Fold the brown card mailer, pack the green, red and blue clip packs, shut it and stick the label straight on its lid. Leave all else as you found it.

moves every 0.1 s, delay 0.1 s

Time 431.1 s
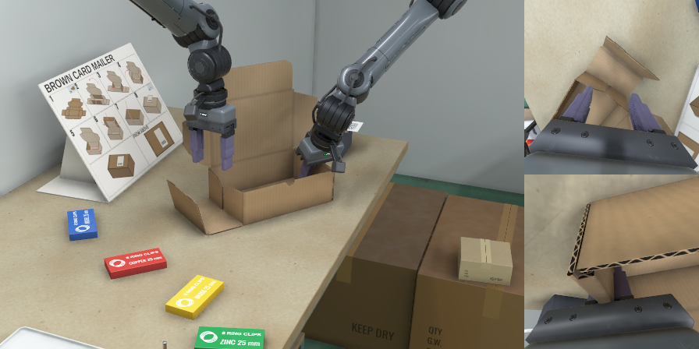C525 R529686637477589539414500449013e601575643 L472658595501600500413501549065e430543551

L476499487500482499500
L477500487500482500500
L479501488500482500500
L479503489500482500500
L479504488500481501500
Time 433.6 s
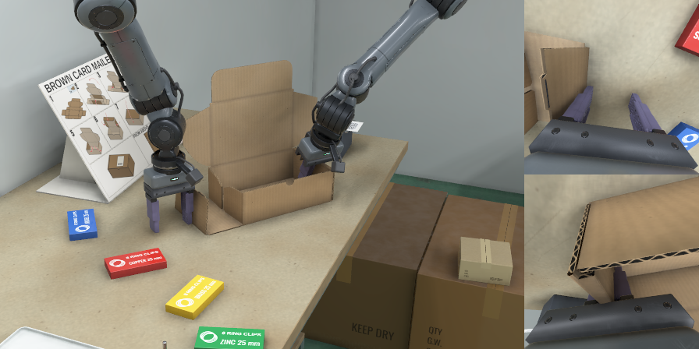C525 R529686637477589539414500449013e601575643 L453689585499600500414500449065e436561541

L505498503
L504495503
L504493503
L505492503
L505492503502500497500
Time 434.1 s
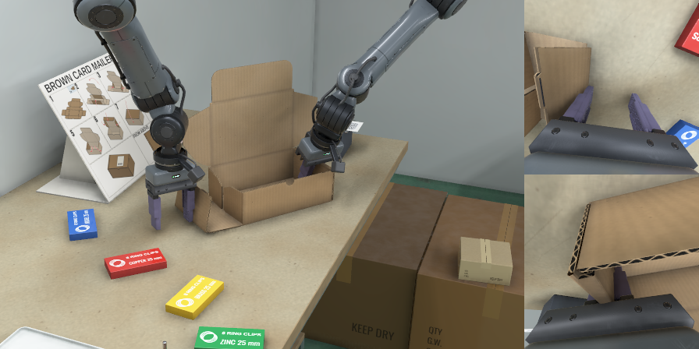C525 R529686637477589539414500449013e601575644 L454687585498600500414498449064e435560541

L506493503503500496500
L505495503502500497500
hold
hold
L504500502
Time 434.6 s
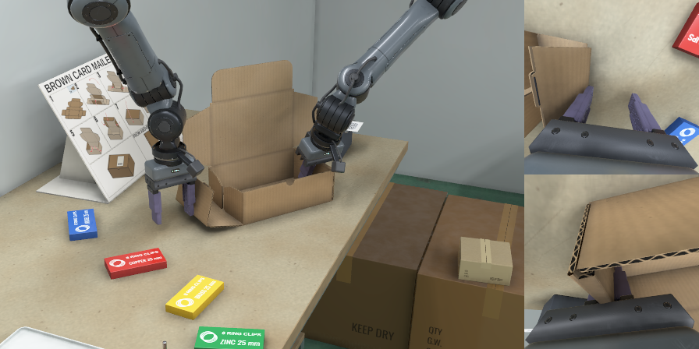C525 R529686638477589539414500449013e601575644 L454685585501600502414502449064e434558539

L504499502501500498500
L506496503503500494500
L507493504506500489500
L510492505508501486500e493492485
L512492506509501486500
L514492508510500485500
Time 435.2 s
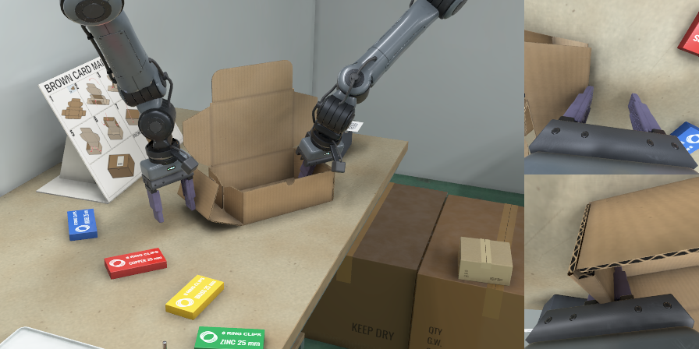C525 R529686638477589539414500449013e601575644 L456682586517598510415519450064e431556532

L516493509510500483500
L518493510510500483500
L517495510510500484500
L510497506510500484500
L503498501510500484500
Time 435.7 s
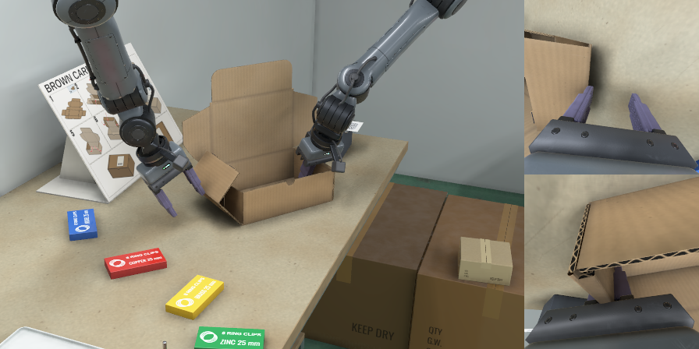C525 R529686638477589539414500449013e601575644 L463678590545585527426552457065e431557526

L501498500509500486500
L503498502509500487500
L507502504508500487500
L508505504507500489500
L504504503504500493500
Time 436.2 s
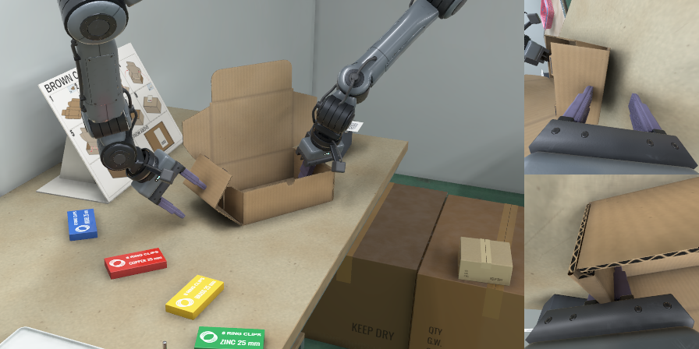C525 R529686638477589539414500449013e601575644 L465678592565565539444576467065e436565527

hold
hold
hold
L508496505
L516492511500500501493
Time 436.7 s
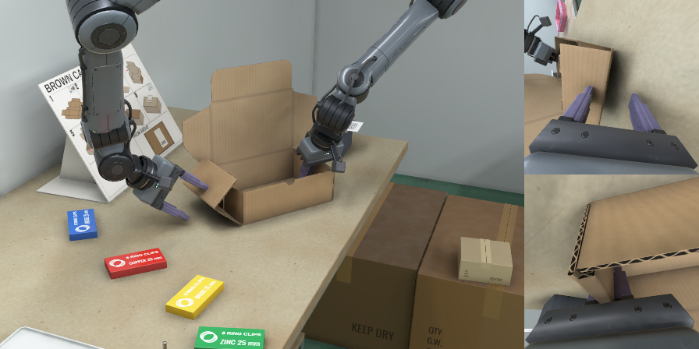C525 R529686638477589539414500449013e601575643 L466678592568562540447579469065e437566527

L518489513499500503500e493491501
L517487511497500505487
L516487510496500507500
L516488510496500507500
L518491510497500505500
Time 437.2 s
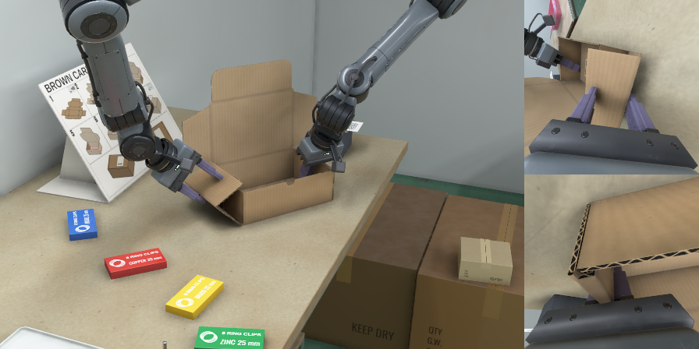C525 R529686638477589539414500449013e601575644 L475672598563568538441573466052e433561527

L518494511498500503504
L518498511497500505500
L516501511496499509500
L511502509496498512500
L505503506496497515500
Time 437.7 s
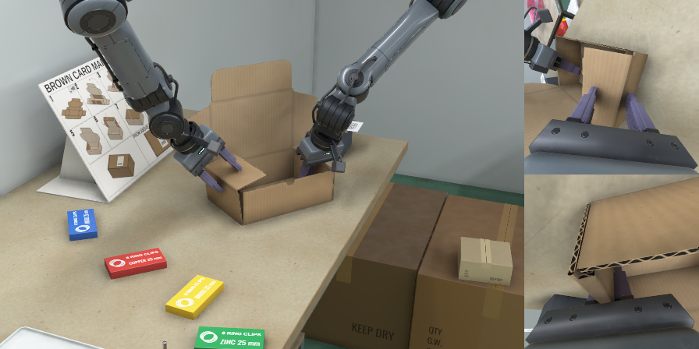C525 R529686638477589539414500449013e601575643 L485670604551579533432561460054e433560531

L502504505496497517500e501499512
L501504504495498517500e503499516
L500504504495498517500e505502519
L500505503495498518500
L499505504496498518500
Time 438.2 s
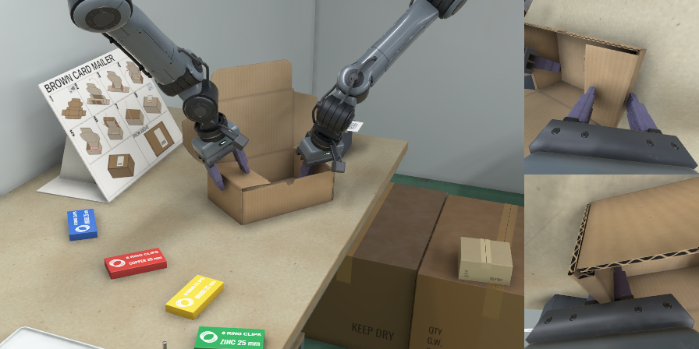C525 R529686638477589539414500449013e601575643 L486672606522594528418533453057e435561539

L498504505499498518495
L497506505502498517500
L496508504504498516500
L495510504505499515500
L495511505506499514500e512508512
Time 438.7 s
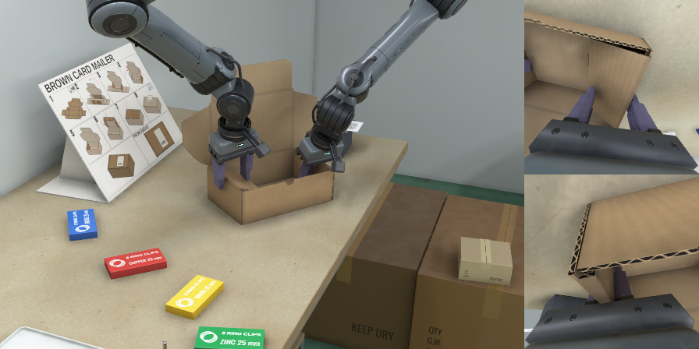C525 R529686638477589539414500450013e601575643 L484675609490595530414506450055e441566546

L496513504508499511496
L496513504509500507500
L498514501506500504500
L498514500502500501500
L499510499
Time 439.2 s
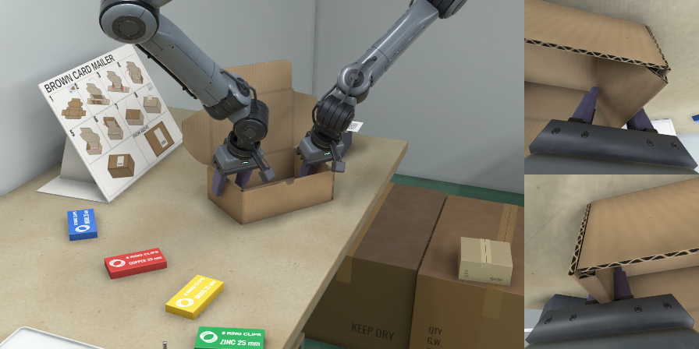C525 R529686638477589539414500450013e601575643 L482681610475588541414499449049e445568549

hold
L500500500500500500497
L500500500500500500509
hold
hold
hold
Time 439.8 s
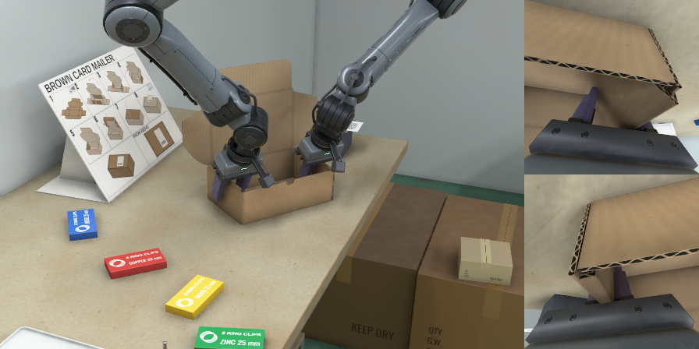C525 R529686638477589539414500449013e601575643 L482683610476588541414500450049e446569549

hold
hold
hold
L496501498500500500490
L493502496500500500490
L492502495500500501474
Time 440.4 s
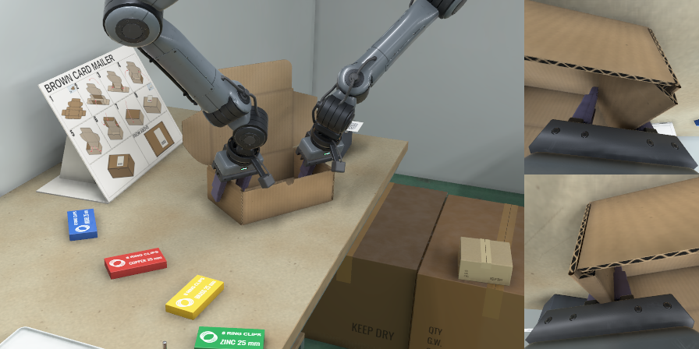C525 R529686638477589539414500449013e601575643 L481683610476588541414500450048e445569549

R500503499 L492502495500500501460
L492503495500500501490
L492503495499500501490
L492502495499500501490
L498502498500500500490
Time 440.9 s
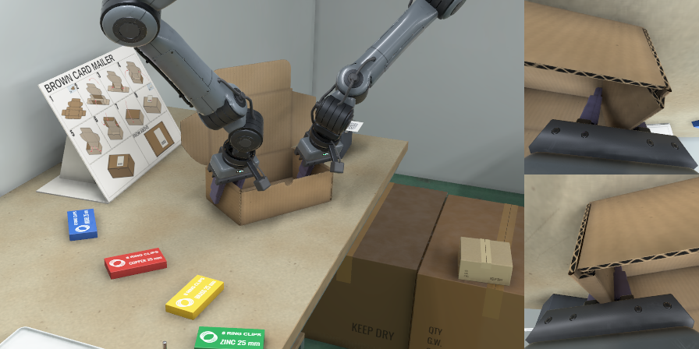C525 R528686637477589539414500449013e601575643 L478684608476588540414500450021e444568548

L500501499500500501473e501499504
hold
L498501499
hold
hold
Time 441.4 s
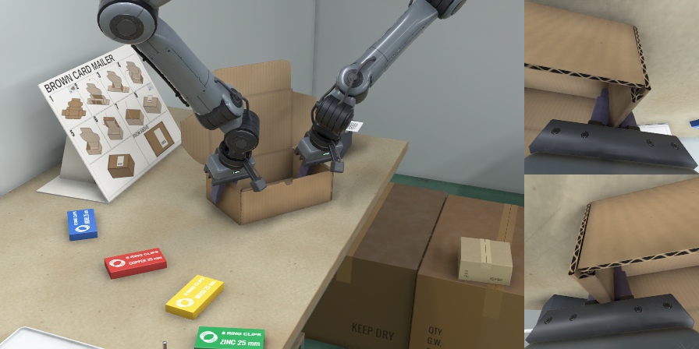C525 R528686637477589539414500450013e601575643 L478684608476588541414500450015e444567548

hold
R501503500502499502507 L501503499500500501497
L501506499
L501509499500500500497
L500512499
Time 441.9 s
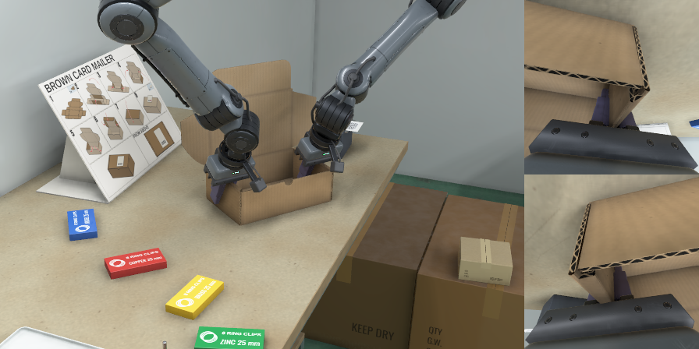C525 R528686637477589539414500449013e601575643 L478684608476588541414500449015e444568548

L501514499
L501515499
L501515499
L501515500
L501514500
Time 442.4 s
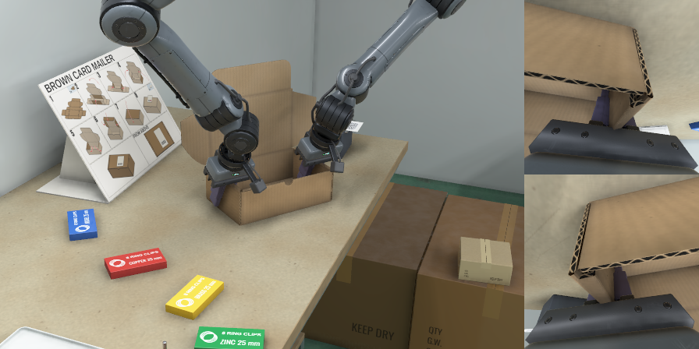C525 R528686637477589539414499449014e601575643 L478686608477589539414500449014e445569548

hold
hold
L500513500502501502516
R502503500502500501516
L500514500
hold
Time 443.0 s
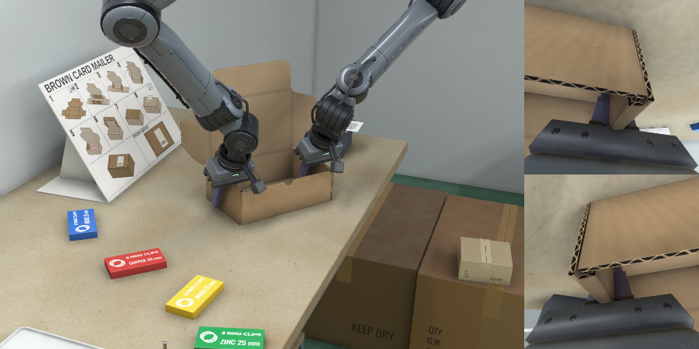C525 R528686637477589539414500450014e601575643 L478686608477589538414499449014e445569548

hold
L500513500503500502500
hold
R502503500 L499511500
R502499500 L499502500
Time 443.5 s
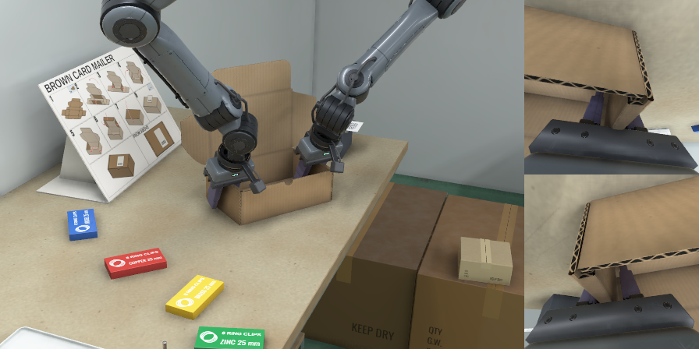C525 R528686638476589539414499449030e601575643 L478686608478590538413500450030e445569548

R501495500 L499493500e497496502
R501495499 L500492501
hold
hold
hold
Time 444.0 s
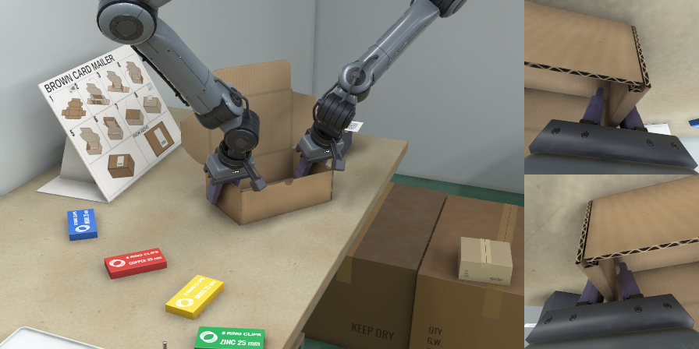C525 R529684637476588540414500449030e602574644 L478684608476588540414499450030e444567548

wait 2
L500501500
R500502500
L500501500
hold
R500500499 L500501500
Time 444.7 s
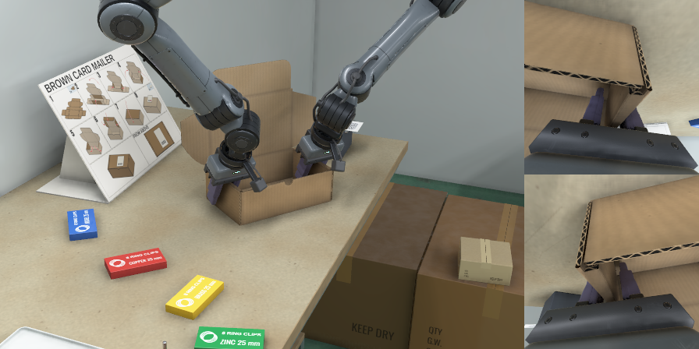C525 R529684637476588541414500449030e601574644 L478684608476588541414499450030e444568548

Re497498501
hold
hold
R500478500 L500478500
R500455500e520487515 L500456500e479480489
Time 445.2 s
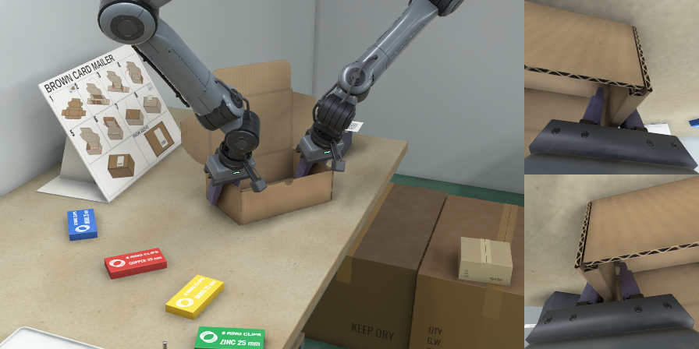C525 R529683637476588540414500449030e601574644 L478683608476588540414499450030e444568548

R499448502e522487514 L498448501e478477487
R504453502499500499500e524492508 L500452497500499500540e482482484
R523472505495500497500e532493505 L503469478499495499540e487490479
R541494510492500495500e538490505 L505487460499491499540e491496476
R550507513491500494500e538488505 L507498451499490498540e494498476
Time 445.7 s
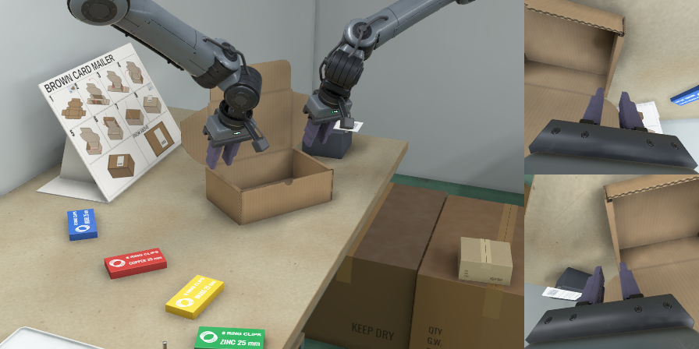C525 R538662639479592534414499449030e619567650 L478660598474589538417500444030e433558537

R547512511491500495500e533487504 L506504448499489498540e495498480
R528508507494501497500 L505506448499489499534e497498486
R509503502 L506506448499489499500e497497492
R500501500 L505506448499489498500e498497499
L506506449499489498500e500498507
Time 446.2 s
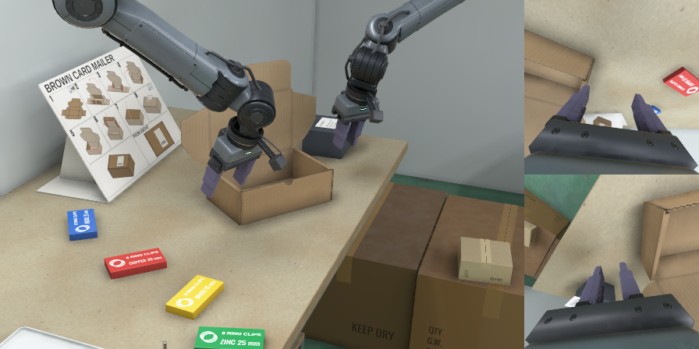C525 R551665642484595526413499450030e628563651 L481663569470590530431502427077e431556530

L506505456499491499500e502500512
L505505463499492499500e504506502
L505505464499492498500e507516480
L505505459499492499500e511523467
L504505455499491499500e514523468
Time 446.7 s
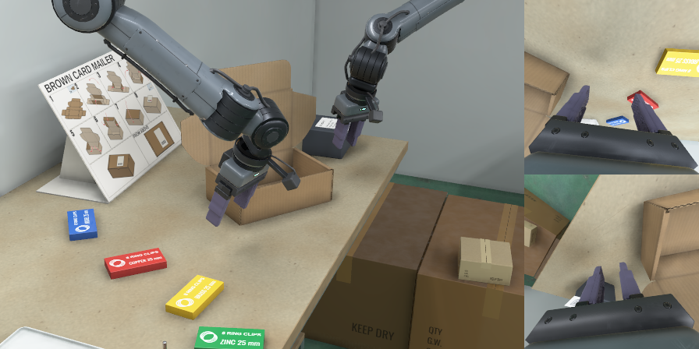C525 R551665642484595526413499450030e628563651 L484665549469592524443502418077e432559529

L505505453499490499500e515521471
L505506451499490499500e516518468
L507506449499489499500e516513460
L506506448499489499500e516507454
L506506448500489498500e515501453
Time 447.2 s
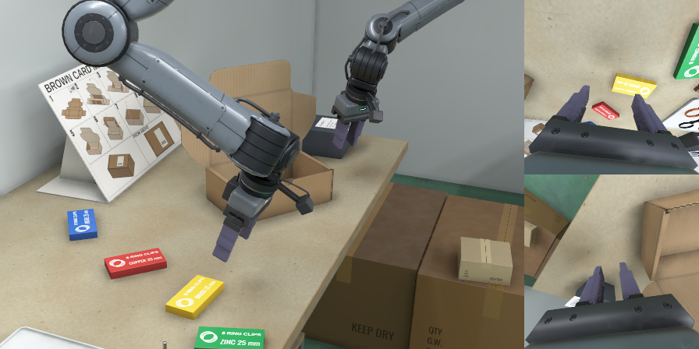C525 R551665642484595526413499450030e628563651 L487668518467593514462501407077e441569503

L506506449500489498500e514496455
L506506449499489499500e514493457
L507506449499490499500e513491461
L507505448499490498500e512488465
L506505449499490498500e510490473
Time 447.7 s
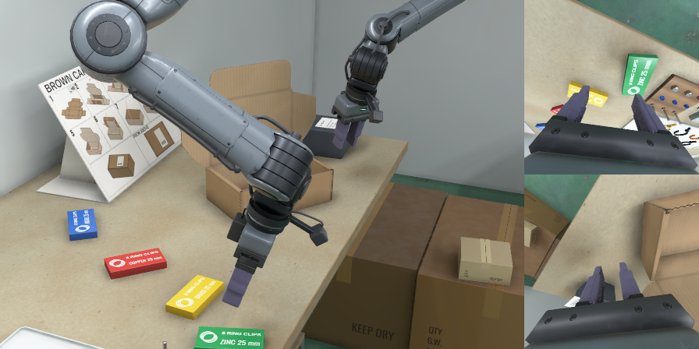C525 R551665642484595526413499450030e628563651 L490671492468594507480501402077e447567484

L504503467499493499500
L502501489
hold
hold
L498513502500499500500
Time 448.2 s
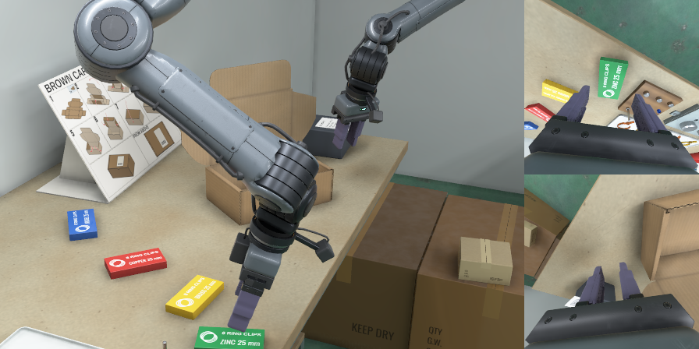C525 R551665642484595526413499450030e628563651 L491672481468595503489500401077e450564477

L495526504500498500500
L493530505500498499500
L492528502
L493521500499499500500
L496513500
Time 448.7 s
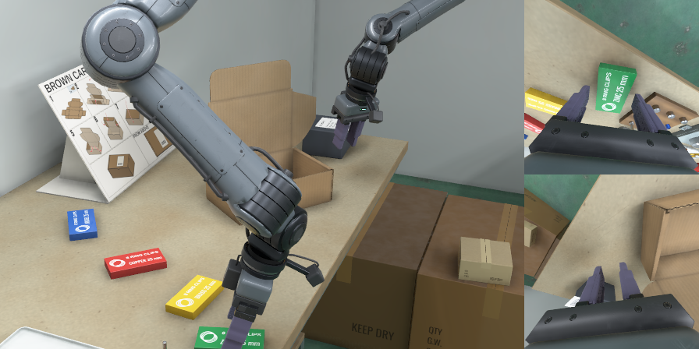C525 R551665642484595526413499450030e628563651 L487686482469595503491500400077e451567479

L498506501
L499502500
hold
L501500500500500500460
L500499500500500500460
L500500500500500500460
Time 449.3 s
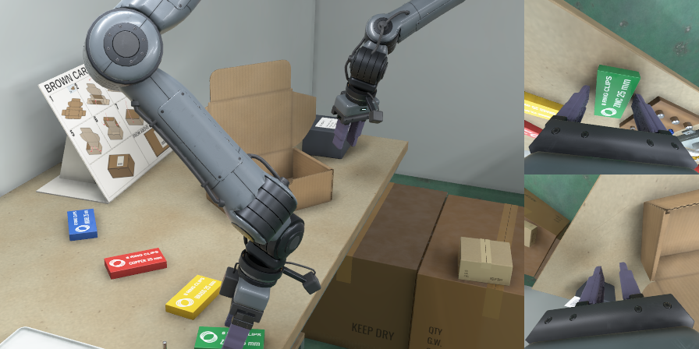C525 R551665642484595526413499450030e628563651 L487688482469595502492499400077e452568479

hold
hold
L500499500500500500460
L500499500500500500460
L500500500500500500490
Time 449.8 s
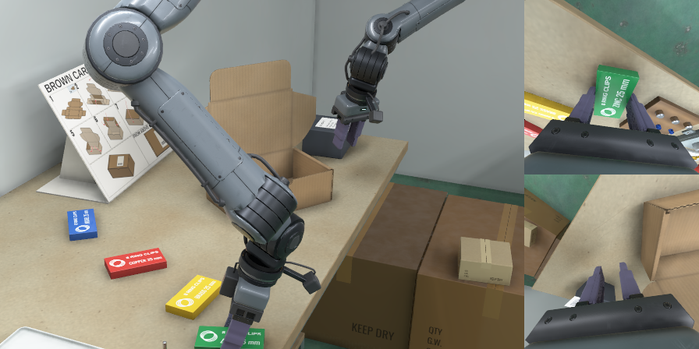C525 R551665642484595526413499450030e628563651 L487688482468595502492499400054e452568479

L500500500500500500490
L500500500500500500490
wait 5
L500477503500501500500e490489500
L499456508500502500500e483480498
L495460524501506500500e483482501
L494474541501510500500
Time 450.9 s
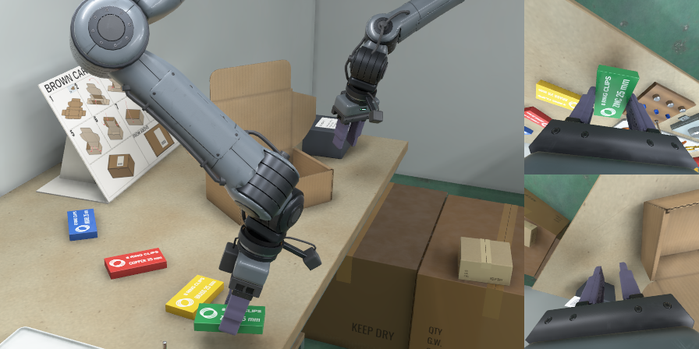C525 R551665642484595526413499450030e628563651 L486674487469595504487500401054e446562479

L493485553500512501500
L492491555500513501500
L493494555500513500500
L493495555500513500500e489499517
L493495555501513500500e488498517
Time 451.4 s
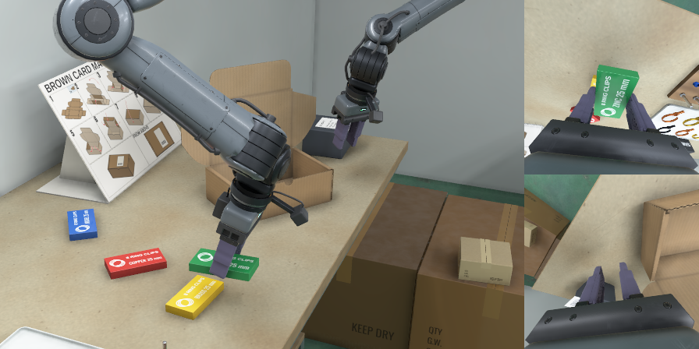C525 R551665642484595526413499450030e628563651 L483669514470595510466499406054e442561484

L493494556501513499500e489496515
L493494554500513499500e490495514
L492494554500513500500
L494494555500513500500
L494495555500513499500
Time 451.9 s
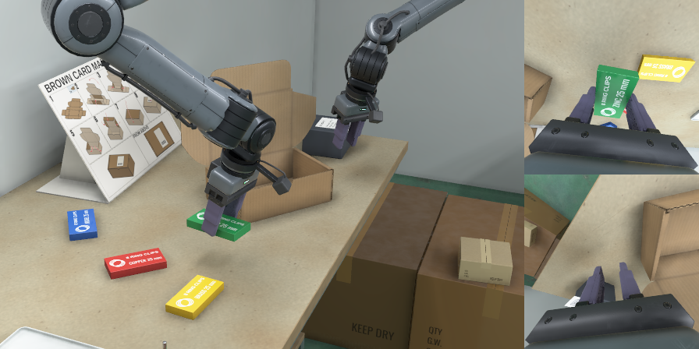C525 R551665642484595526413499450030e628563651 L480666548474595519441500419054e437560495

L494495554500513499500
L494494553500514500500e501511519
L494494553499514500500e502513524
L494495554499513500500e505516527
L498495553500512500500e507517531
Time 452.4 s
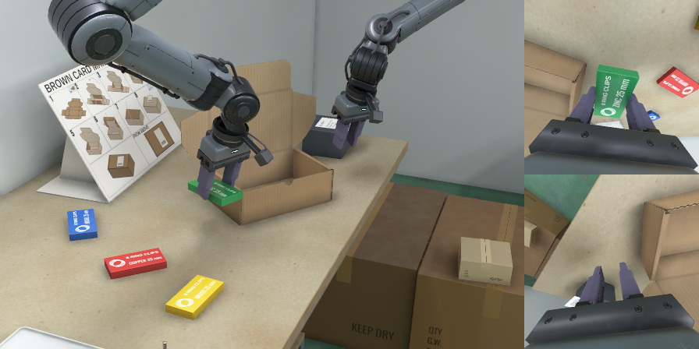C525 R551665642484595526413499450030e628563651 L477663576479595524424500435054e437564503

L504496552500512500500e509518535
L516497550500509500500e515521538
L528498545500506500500e521524539
L538500537500504500500e526524537
L543501532e531524534
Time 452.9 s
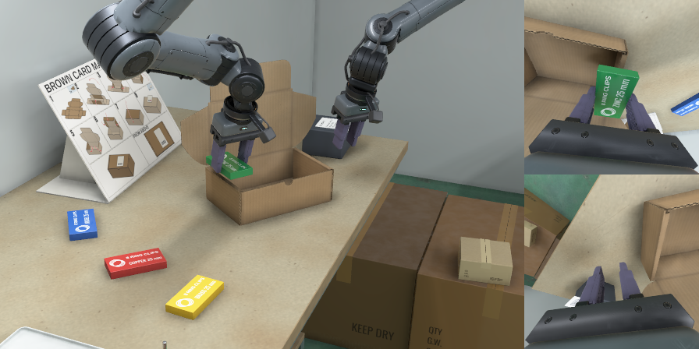C525 R551665642484595526413499450030e628563651 L488661605484595527414500450054e448578526

L546501529500500500500e534522533
L547501529e536518533
L546501529e536514532
L543501526e534511530
L526500516e520506519
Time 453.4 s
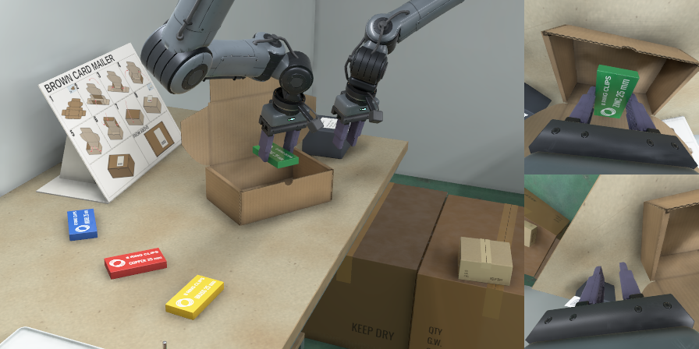C525 R551665642484595526413499450030e628563651 L514662620484595527414500450054e468588544

L508499505e506501506
hold
hold
L498514504
L496529507500501500500
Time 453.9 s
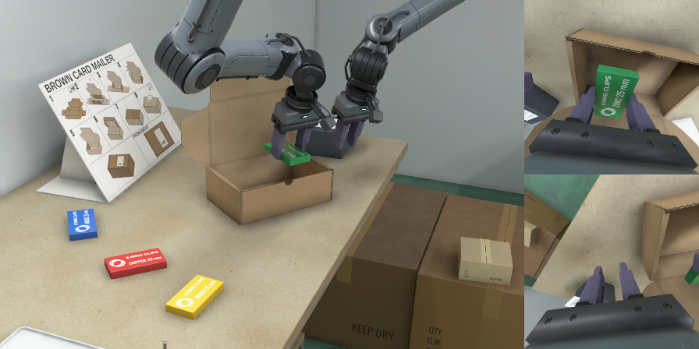C525 R551665642484595526413499450030e628563651 L516665622484595527414500450054e469587546

L495533506
L497533504
L498534503
L498532503e509499512
L498523502e507499510
